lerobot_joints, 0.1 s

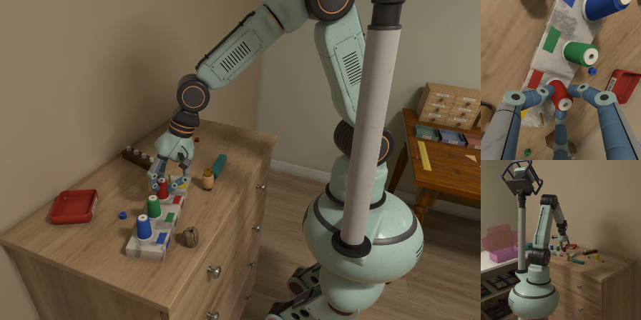R joints -42 15 113 0 28 15, 362 359 73, 18 28 -94, 87 40 29, 23, tips 0 -19 147, 17 10 146, -18 10 146. Torso joints 287. Base. Camera -140 821 563, 44 -73 -52, -84 -55 6
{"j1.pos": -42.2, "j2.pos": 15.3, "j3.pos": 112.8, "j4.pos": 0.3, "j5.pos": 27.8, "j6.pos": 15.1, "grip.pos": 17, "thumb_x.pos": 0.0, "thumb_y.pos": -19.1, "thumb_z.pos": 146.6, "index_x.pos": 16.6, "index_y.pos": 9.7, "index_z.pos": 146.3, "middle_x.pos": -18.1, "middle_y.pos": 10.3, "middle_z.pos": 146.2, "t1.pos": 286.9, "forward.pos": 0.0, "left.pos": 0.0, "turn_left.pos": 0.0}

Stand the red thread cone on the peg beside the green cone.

{"j1.pos": -42.2, "j2.pos": 15.6, "j3.pos": 112.9, "j4.pos": 0.4, "j5.pos": 27.3, "j6.pos": 15.1, "grip.pos": 6, "thumb_x.pos": 0.0, "thumb_y.pos": -7.6, "thumb_z.pos": 141.8, "index_x.pos": 3.6, "index_y.pos": 1.9, "index_z.pos": 139.4, "middle_x.pos": -4.5, "middle_y.pos": 3.1, "middle_z.pos": 139.4, "t1.pos": 286.9, "forward.pos": -0.2, "left.pos": -0.2, "turn_left.pos": 0.0}
